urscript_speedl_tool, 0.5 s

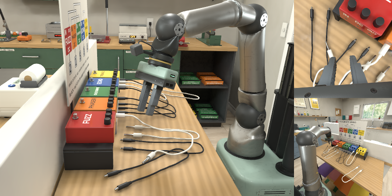R 5 280 660, -26 94 -23, -67 0 74, 25. Camera 409, 1 35 94, 100 -3 0

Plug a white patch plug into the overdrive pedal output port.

speedl(in_tool([-0.025, -0.071, 0.088, 0.17, -0.01, -0.48]), a=5)
rq_move(198)
